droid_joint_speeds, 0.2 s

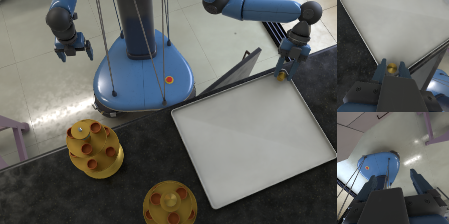R joints 2 -30 140 0 -109 -2, 240 -220 -1, 0 0 -100, 0 -100 0, 94. L joints 64 10 99 42 -103 -75, 393 528 34, 59 -26 -76, -40 -92 0, 37. Torso joints 639. Base. Camera 910 74 1062, -37 3 -93, 8 100 0

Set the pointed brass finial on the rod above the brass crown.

[0.00, 0.00, 0.00, 0.00, 0.00, 0.00, 0.00, 0.00, 0.00, 0.01, 0.00, -0.01, 0.01, 0.81, 0.000, 0.000, 0.000, 0.00]
